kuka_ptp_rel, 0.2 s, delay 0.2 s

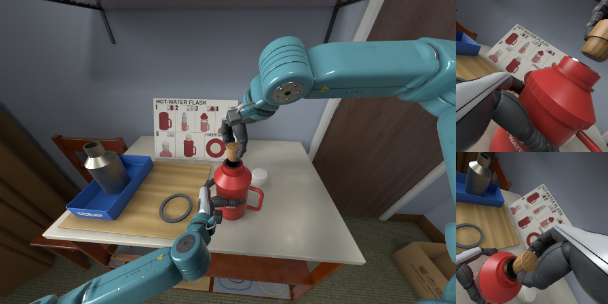R joints 134 48 -102 124 -98 73 -111, 480 -156 273, 0 1 -100, 99 16 0, 34, tips 15 20 124, 21 70 126, 4 69 125. L joints 53 13 -82 109 -26 -62 152, 483 -140 110, 35 -90 -27, -93 -36 -1, 96, tips 16 19 120, 22 -97 127, 5 -96 127. Torso joints 244. Base. Head -20 37. Camera 176 -29 511, 75 -27 -61, -34 -94 0

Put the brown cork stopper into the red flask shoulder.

R: GRIP(19.4)
L: GRIP(85.7)
